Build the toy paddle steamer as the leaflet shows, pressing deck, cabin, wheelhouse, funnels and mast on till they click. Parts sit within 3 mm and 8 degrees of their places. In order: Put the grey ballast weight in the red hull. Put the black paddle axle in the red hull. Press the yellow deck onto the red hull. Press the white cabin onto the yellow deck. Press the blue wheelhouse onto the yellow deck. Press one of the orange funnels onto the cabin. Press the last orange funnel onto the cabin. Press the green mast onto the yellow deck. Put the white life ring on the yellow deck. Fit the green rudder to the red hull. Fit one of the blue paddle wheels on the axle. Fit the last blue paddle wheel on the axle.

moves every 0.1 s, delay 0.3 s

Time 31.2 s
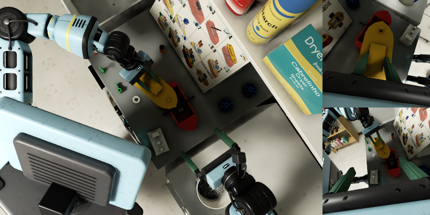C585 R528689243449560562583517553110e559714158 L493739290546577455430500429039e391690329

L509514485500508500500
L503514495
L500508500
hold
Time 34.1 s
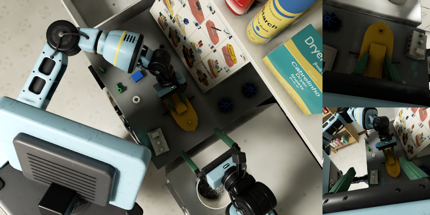C585 R528690243449560562583517553110e559714158 L517751274532577444414500450039e424698322

L498496504499482499500
L498497504499482500500
L497498504499482500500
L497497505500482500500
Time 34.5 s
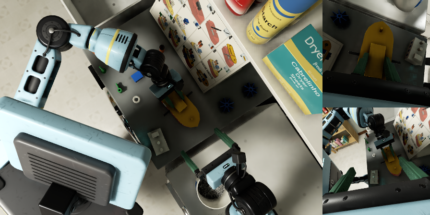C585 R528689243449560562583517553110e559715158 L516747276542577451424500435039e419692324

L497498505500482500500
L498498504499482500500
L497499504499482500500e501478492
L497498504500481500500e501488495
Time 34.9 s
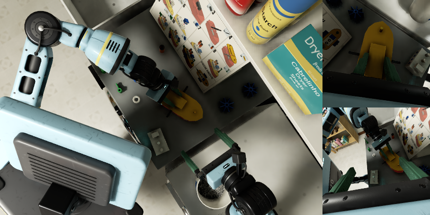C585 R528689243449560562583517553110e559715158 L515747278554576465445500416039e415683323

L497499504500481501500e501495498
L497499505499481500500e503499498
L497500505499482500500
L497499505500482500500
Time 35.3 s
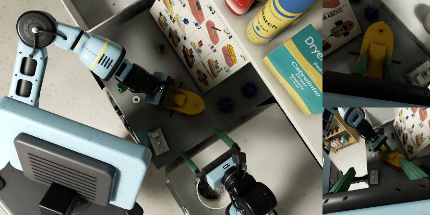C585 R528690243449560562583517553110e559715158 L514747280562576481471500404039e415673320

L497498505500481500500
L497499505500481499500
L496499504500482499500e509503497
L496499504500482500500e511499495
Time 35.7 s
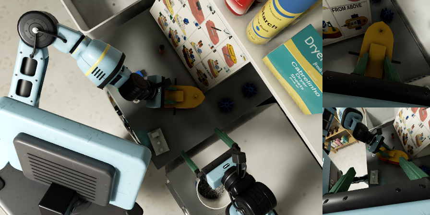C585 R528689243449560562583517553110e559715158 L513747282564577499498500400039e416674320

L496499505500482500500e512498494
L495500505500481500500e513499494
L495500505500482500500e514500493
L495499504500482500500e513498493
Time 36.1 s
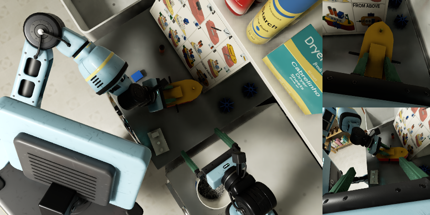C585 R528690243449560562583517553110e559715158 L511746284562576517526500404039e420675319

L495499504500482500500e514498492
L495499505501481499500e515500492
L495500505501482499500e514500492
L494501504500482500500e514499491
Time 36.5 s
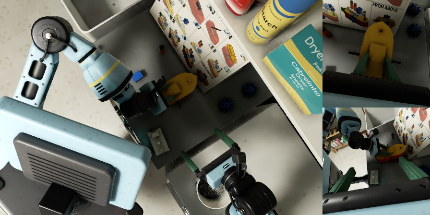C585 R528690243449560562583517553110e559715158 L509747286555577533552500415039e426675317

L494499504500482500500
L493499504500482500500
L493501504500482500500
L493502504501482500500
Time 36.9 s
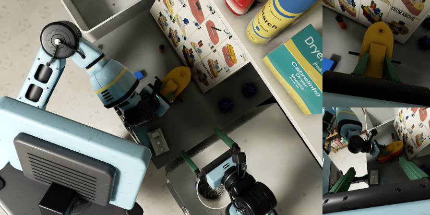C585 R528690243449560562583517553110e559715158 L507747288543576548574500433039e432674313

L493506504501486500500
L492509503500491499500
L494510502500496499500
L498509501501499500500e504503498
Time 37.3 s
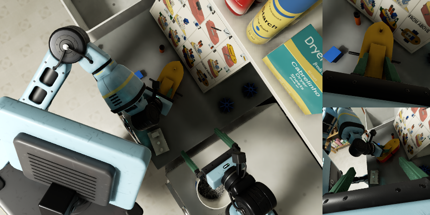C585 R528689243449560562583517553110e559715158 L504748290528577558590500456039e437676310

L500506500e504501497
Le501499499
hold
hold
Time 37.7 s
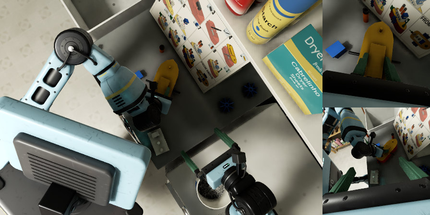C585 R528689243449560562583517553110e559715158 L502752291524576560593500463039e439678310

L500501500500500501515
hold
hold
hold
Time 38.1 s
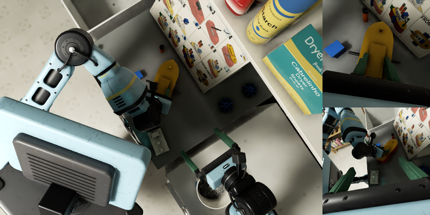C585 R528689243449560562583517553110e559714158 L502752291524576560593499463039e439678309

L499499500
L498492495
L496482489500500500540
L495474478500504500540
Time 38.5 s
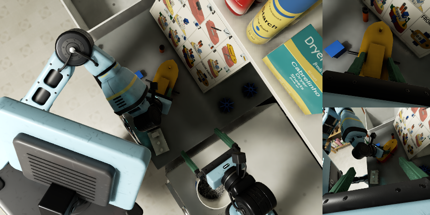C585 R528689243449560562583517553110e559714158 L502752291524576560593500463054e439678309

L494473469499509500540
L494480461498514500535
L494489457498517501500e504487490
L495495457499519502500
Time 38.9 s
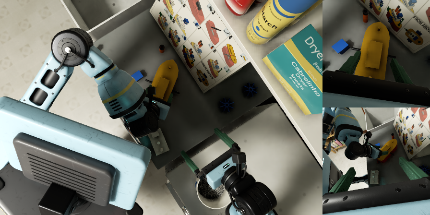C585 R528689243449560562583517553110e559714158 L500744284526576559591500459083e439674308

L496498459499519501500
L496499460498519501500
L497501461498519502500
L499503462499519502500e511500489
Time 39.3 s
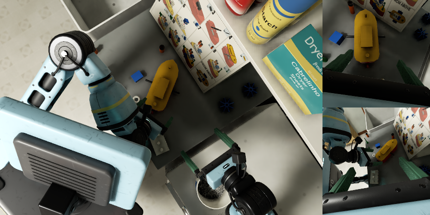C585 R528689243449560562583517553110e559715158 L497740266539578549578500437110e441669304

L501505462499519501500e512501488
L504509466499517501500e513505489
L504515472499514502500e513507491
L501516481499510501500
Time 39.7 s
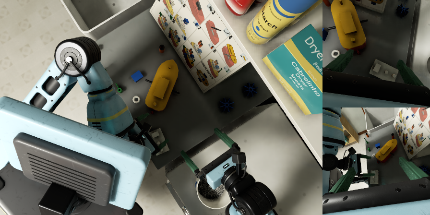C585 R528689243449560562583517553110e559715158 L496740249550580534556500417110e445669300

L497515488499506500500
L497509494500503500500
hold
hold
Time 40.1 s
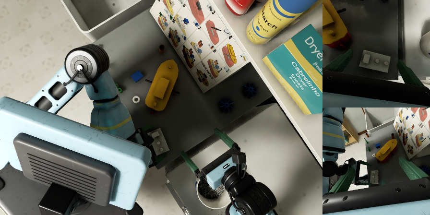C585 R528689243449560562583517553110e559714158 L497746238554581524540500408110e450671295

hold
L498507499
L497514498
L499520499500501500500
L502521501
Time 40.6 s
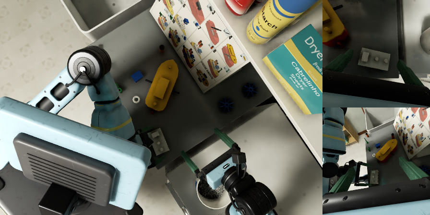C585 R528689243449560562583517553110e559715158 L496747237554581523539500408110e451673295

L505519503e504510501
L506516503e504508498
L505512502500501500500
L504507501
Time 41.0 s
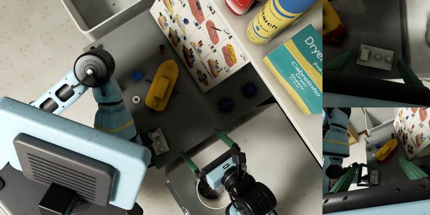C585 R528689243449560562583517553110e559715158 L496755237554581522538500407110e454678294

L502504500
L500501500
hold
L500500500500500500474
